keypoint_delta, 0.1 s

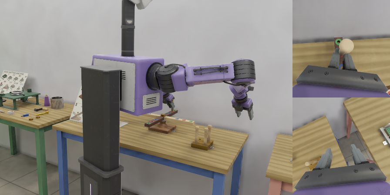R 559 410 1444, 40 82 41, 71 0 -70, 61. L 205 500 1967, 44 78 44, 71 0 -70, 16. Base. Camera 636, 1 22 98, 100 -3 0

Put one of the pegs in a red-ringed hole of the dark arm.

R500500501 L501507501487502510510502487 B500500500
